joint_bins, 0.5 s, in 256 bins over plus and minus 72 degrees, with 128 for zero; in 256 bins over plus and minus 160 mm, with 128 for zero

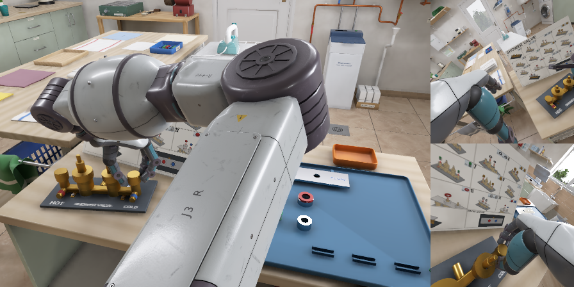R joints 147 19 -108 102 79 -100 131, 749 4 71, 0 0 -100, 62 -79 0, 30, tips 22 32 153, 34 83 155, 9 83 154. L joints 133 67 -57 113 81 -98 42, 673 348 315, 0 0 -100, -100 0 0, 119, tips 21 14 152, 30 -130 154, 6 -130 154. Torso joints 273. Camera 165 -341 547, 84 19 -51, 22 -98 -1

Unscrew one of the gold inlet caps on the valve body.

128 131 128 132 122 134 117 21 128 134 127 127 123 127 128 125 128 128 128 128 128 128 128 128 255 128 128 128 128 128 128 128 128 128 128
